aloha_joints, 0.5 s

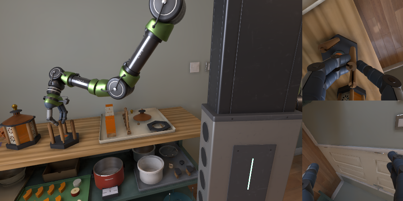R joints 6 -15 138 0 -105 0, 476 -258 247, 84 -8 -54, 53 -5 84, 126, tips 0 -75 146, 12 74 147, -12 74 147. L joints 73 30 74 -39 -101 -99, 185 777 155, 4 -2 -100, -96 29 -4, 9, tips 0 14 145, 12 -12 146, -12 -12 146. Torso joints 751. Base. Camera -594 288 487, 96 1 -29, 0 -100 -3
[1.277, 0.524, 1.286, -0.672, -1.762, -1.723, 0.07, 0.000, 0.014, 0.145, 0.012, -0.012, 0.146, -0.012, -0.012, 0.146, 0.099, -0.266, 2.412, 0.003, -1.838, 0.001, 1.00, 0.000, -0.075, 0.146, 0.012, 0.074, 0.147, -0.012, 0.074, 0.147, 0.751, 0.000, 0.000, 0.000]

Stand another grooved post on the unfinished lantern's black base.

[1.277, 0.522, 1.266, -0.669, -1.744, -1.709, 0.00, 0.000, 0.007, 0.142, 0.012, -0.006, 0.144, -0.012, -0.007, 0.144, 0.099, -0.265, 2.412, 0.003, -1.838, 0.001, 1.00, 0.000, -0.075, 0.146, 0.012, 0.074, 0.147, -0.012, 0.074, 0.147, 0.751, 0.000, 0.000, 0.000]
